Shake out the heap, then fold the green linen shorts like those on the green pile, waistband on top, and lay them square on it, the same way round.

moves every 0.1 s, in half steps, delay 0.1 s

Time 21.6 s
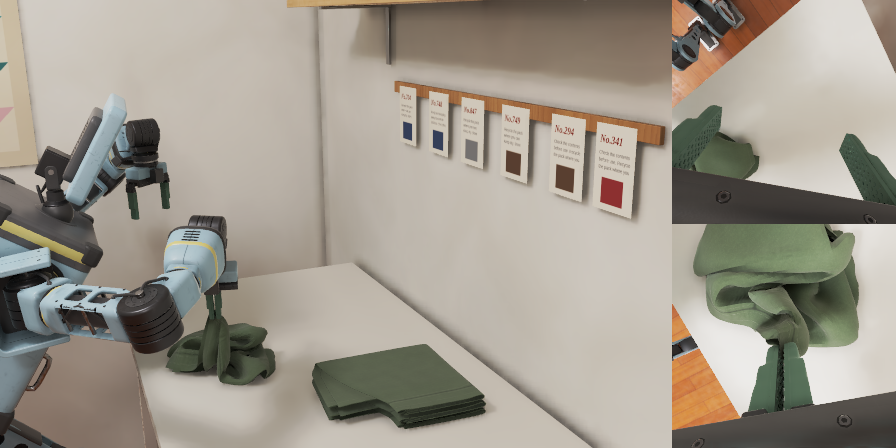C515 R428661660498597526600500509003e415627572 L372626760501600500549499587110e328610812

R500458500e497472503 L500458500e495456497
R500458500e497470503 L500458500e495456497
R500454500502500499500e498470504 L500456500e496456495
R500458500e498472504 L500458500e495460497
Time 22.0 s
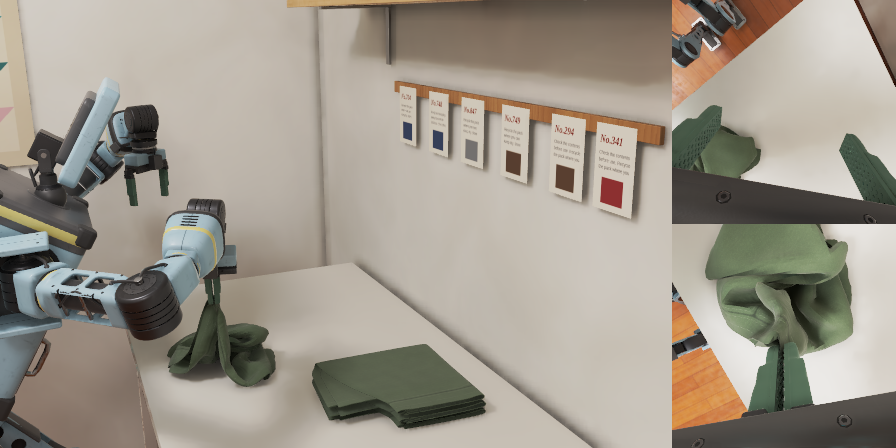C515 R428651660498597526600500509003e415621573 L372616760501600500549499587110e327600811

R500464500e498474504 L499464498e496464498
R500460500e498470504 L500462500e496462498
R500456500e497468505 L500458500e495458497
R500458500e497470505 L500458500e495458497
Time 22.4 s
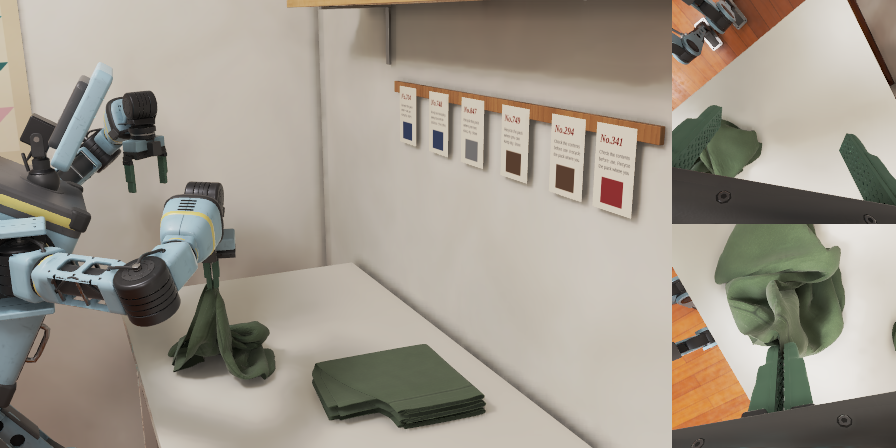C515 R428642660498596526600499510003e414614574 L372607760501600500549499587110e327592810

R500460500e497470505 L500460500e495460497
R500464500e495474507 L500464500e495464497
R500474500e494476505 L501474502e492466497
R500484500498500501500e493484504 L503484500e492472499
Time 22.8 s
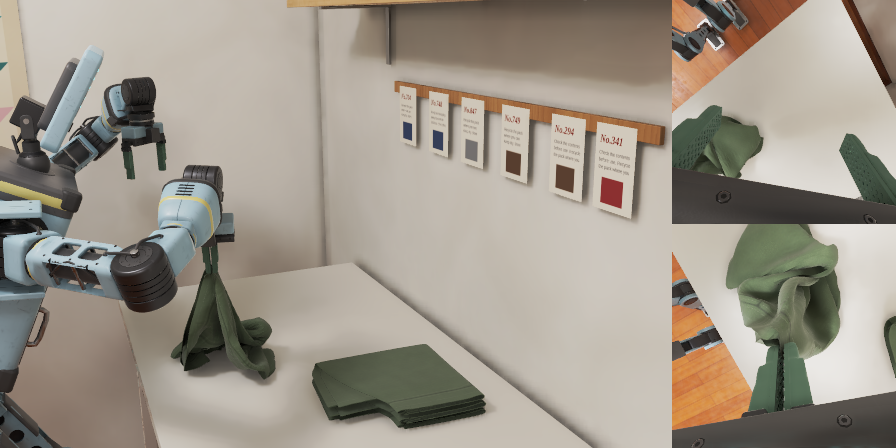C515 R428634661498596526600499510003e413608575 L372599760501600500549499587110e326583810

R500498500e497504505 L503496500498500501500
hold
hold
hold
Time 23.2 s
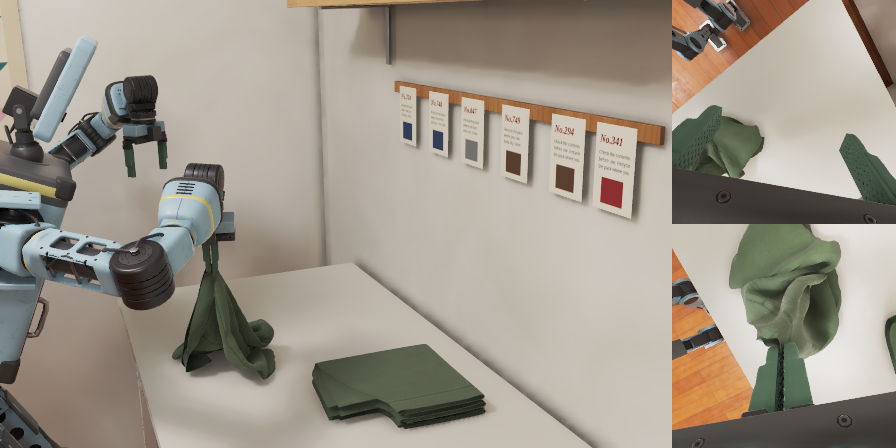C515 R428634661497597525600500509003e412608576 L373599760500600499549501587110e325580809

hold
hold
L500500500
hold
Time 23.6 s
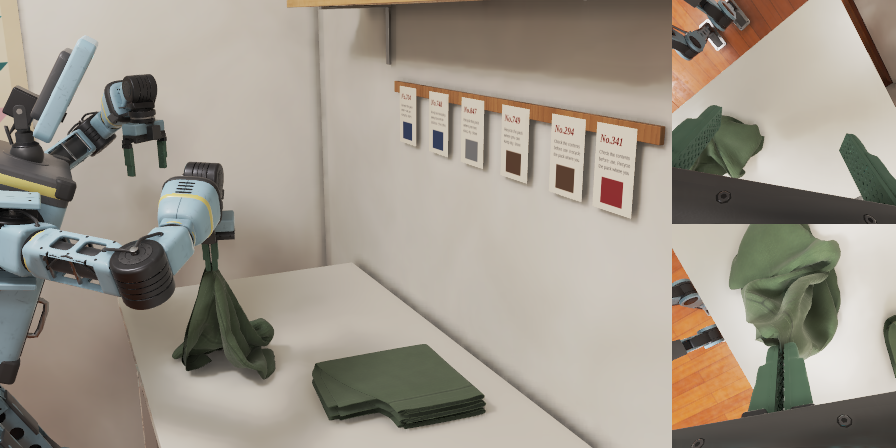C515 R428634661497597526600500509003e412607576 L373598760501600499549500587110e325579809

hold
hold
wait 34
R500482506503500500500 L501502502499502498500
R499462511506500500500 L501504502496504495500e484500506
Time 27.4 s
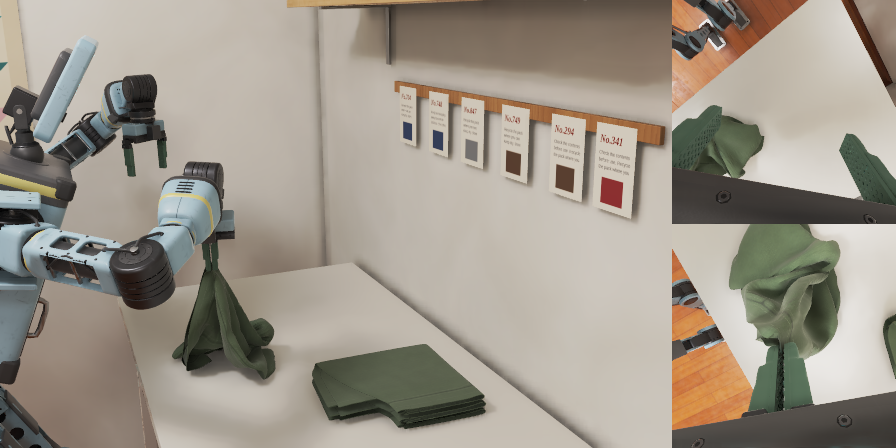C515 R428633661497597526600500509003e412607576 L373598760501600499549500587110e325579809

R497440518508502501500 L501506504495506494500e475498508
R497426524511504501500 L501508504493508492500
R497416527513504499500 L503510503492508491500
R497416527513504499500 L504510505491508489500
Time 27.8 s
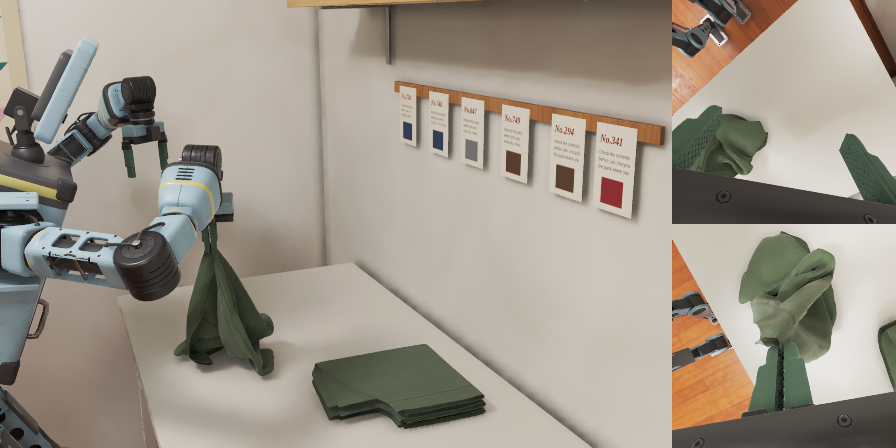C515 R428621664498595532600500508003e414604579 L373599761505600496553501585110e321580811

R498416525514502501500 L504510505492508491500
R498416525514502501500 L503510503492508491500
R498418525513504499500 L503510503492508491500
R497418527511504501500e505456527 L504510505492508491500
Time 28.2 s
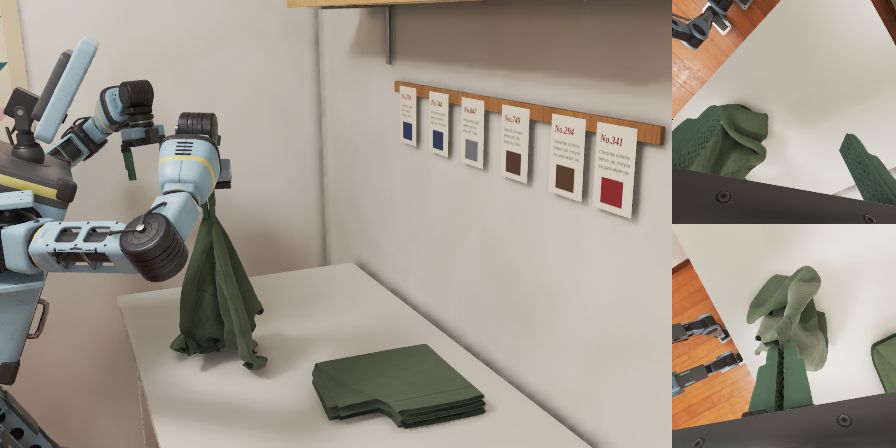C515 R428603670498591541600500506003e417597585 L374602762511599489558503581110e316584813

R497418527511504501500 L502510506492508491500
R498416525513504499500 L503508503492510491500
R498418525513504499500 L503510503492508491500
R498416525514502501500 L503508503491508489500
